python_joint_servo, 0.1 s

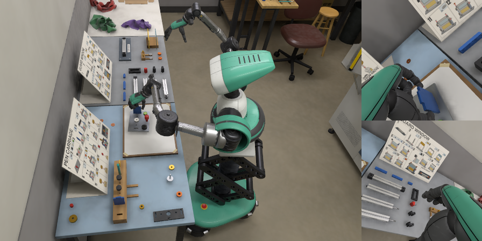R joints 124 93 -68 105 -87 98 -168, 404 -459 329, 0 1 -100, 100 0 0, 96, tips 15 -12 123, 21 106 124, 4 106 125, -13 107 122, -28 104 102. L joints 106 2 -100 78 61 -78 90, 575 -103 63, -1 -2 -100, -99 -15 1, 32, tips 15 -14 124, 15 -78 125, 6 -45 63, -11 -43 56, -22 -41 51. Torso joints 197. Base. Camera 241 1089 1286, 4 -68 -73, -99 -12 6
right.servo_j([2.162, 1.626, -1.192, 1.830, -1.515, 1.707, -2.927])
right.gripper.move(0.096)
right.move_thumb(0.015, -0.012, 0.123)
right.move_index(0.021, 0.106, 0.124)
right.move_middle(0.004, 0.106, 0.125)
right.move_ring(-0.013, 0.107, 0.122)
right.move_little(-0.028, 0.104, 0.102)
left.servo_j([1.858, 0.043, -1.752, 1.355, 1.072, -1.359, 1.564])
left.gripper.move(0.032)
left.move_thumb(0.015, -0.014, 0.124)
left.move_index(0.015, -0.078, 0.125)
left.move_middle(0.006, -0.045, 0.063)
left.move_ring(-0.011, -0.043, 0.056)
left.move_little(-0.022, -0.041, 0.051)
torso.move(0.197)
base.move(0.000, 0.000, 0.000)

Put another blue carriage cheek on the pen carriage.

left.gripper.move(0.037)
left.move_thumb(0.015, -0.010, 0.124)
left.move_index(0.015, -0.082, 0.125)
left.move_middle(0.006, -0.043, 0.071)
left.move_ring(-0.010, -0.040, 0.061)
left.move_little(-0.022, -0.040, 0.056)
